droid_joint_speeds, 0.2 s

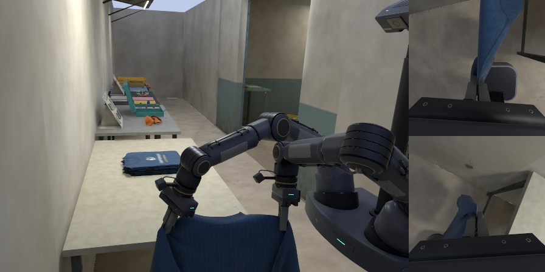R joints -23 74 -10 35 -22 60 -4, 725 -14 198, 36 -5 -93, 47 -85 23, 3. L joints 2 55 55 110 112 -84 -102, 377 35 198, 9 23 -97, -16 -96 -24, 3. Torso joints 590. Base. Camera 839 832 706, -24 -94 -26, -97 24 4

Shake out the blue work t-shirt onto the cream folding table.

[0.20, 0.18, 0.04, 0.04, 0.14, -0.32, 0.28, 1.00, -0.09, 0.35, -0.29, -0.06, -0.33, 0.21, 0.10, 1.00, 0.000, 0.000, 0.000, 0.00]
